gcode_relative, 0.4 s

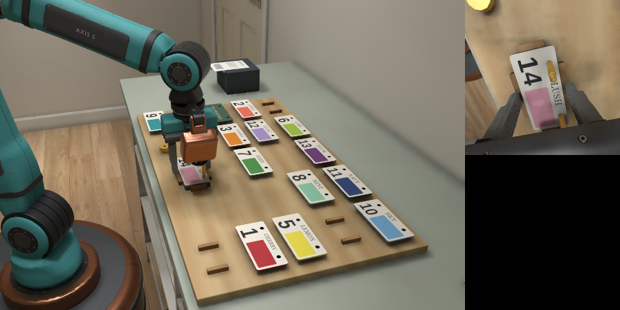R 478 -41 42, 0 0 -100, 92 40 0, 62. Camera 665 -916 565, -9 87 -49, 99 11 0

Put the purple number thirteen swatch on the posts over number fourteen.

G91 G1 X44.5 Y18.9 Z17.6
